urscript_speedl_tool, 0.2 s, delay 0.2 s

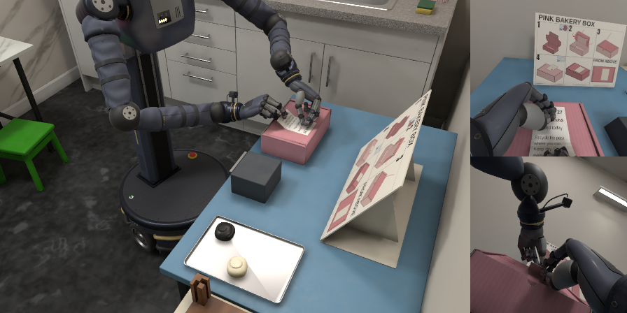R 132 791 1151, 89 42 -19, 39 -90 -19, 0, tips 16 36 123, 23 49 125, 6 48 124, -10 43 56, -22 42 51. L 201 796 1117, -15 74 -65, -97 0 23, 0, tips 16 -41 124, 23 -50 125, 6 -48 124, -10 -41 60, -22 -40 55. Base. Camera 890, -2 64 77, 100 3 0

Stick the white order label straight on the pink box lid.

speedl(in_tool([0.000, 0.000, 0.000, 0.00, 0.00, 0.00]), a=5) # right
rq_move(255) # right
set_thumb([0.000, 0.000, 0.000]) # right
set_index([0.000, 0.000, 0.000]) # right
set_middle([0.000, 0.000, 0.000]) # right
set_ring([0.000, 0.000, 0.000]) # right
set_little([0.000, 0.000, 0.000]) # right
speedl(in_tool([0.028, 0.009, -0.046, 0.00, 0.00, 0.00]), a=5) # left
rq_move(255) # left
set_thumb([0.000, 0.000, 0.000]) # left
set_index([0.000, 0.000, 0.000]) # left
set_middle([0.000, 0.000, 0.000]) # left
set_ring([0.000, 0.000, 0.000]) # left
set_little([0.000, 0.000, 0.000]) # left
set_base([0.000, 0.000, 0.00])
